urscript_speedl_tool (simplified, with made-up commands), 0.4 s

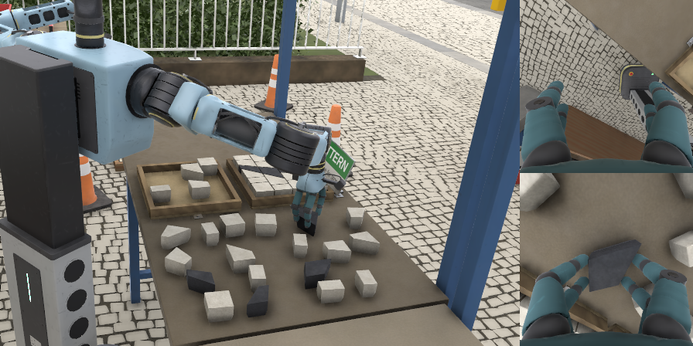R 183 766 1350, 0 100 0, -46 0 -89, 57, tips 19 -31 132, 19 42 131, -19 30 131, -19 -35 132. L -499 556 1769, 0 100 0, 80 0 -60, 112, tips 19 66 131, 19 -66 131, -19 -66 131, -19 66 131. Base. Camera 1646, 3 44 90, 100 -7 0

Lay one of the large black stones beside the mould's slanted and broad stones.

right: speedl(in_tool([0.000, 0.001, -0.009, 0.00, 0.00, 0.00]), a=5)
right: rq_move(170)
right: set_thumb([0.000, 0.038, -0.010])
right: set_index([0.000, -0.064, -0.011])
right: set_middle([0.000, -0.055, -0.015])
right: set_ring([0.000, 0.063, -0.014])
left: speedl(in_tool([0.000, 0.000, 0.000, 0.00, 0.00, 0.00]), a=5)
left: rq_move(0)
left: set_thumb([0.000, 0.000, 0.000])
left: set_index([0.000, 0.000, 0.000])
left: set_middle([0.000, 0.000, 0.000])
left: set_ring([0.000, 0.000, 0.000])
set_base([0.000, 0.000, 0.000])
